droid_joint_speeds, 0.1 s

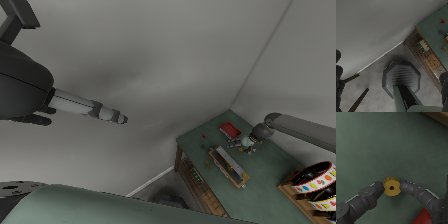R joints 79 55 -111 81 -59 -1 47, 516 -421 34, 0 0 -100, 36 93 0, 18, tips 0 -19 145, 23 83 144, 0 17 146, -23 83 143. L joints 23 132 64 144 -66 67 -82, 244 194 594, 42 0 -91, 0 -100 0, 126, tips 0 76 145, 23 -74 147, 0 -74 147, -23 -74 147. Torso joints 846. Base. Camera 131 11 752, 66 10 -74, 15 -99 0

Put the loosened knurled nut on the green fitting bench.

[-0.07, -0.04, 0.00, -0.06, 0.06, -0.01, -0.02, 0.97, 0.000, 0.000, 0.000, 0.000, 0.000, 0.000, 0.000, 0.000, 0.000, 0.000, 0.000, 0.000, 0.00, 0.00, 0.00, 0.00, 0.00, 0.00, 0.00, 0.00, 0.000, 0.000, 0.000, 0.000, 0.000, 0.000, 0.000, 0.000, 0.000, 0.000, 0.000, 0.000, 0.000, 0.000, 0.000, 0.00]
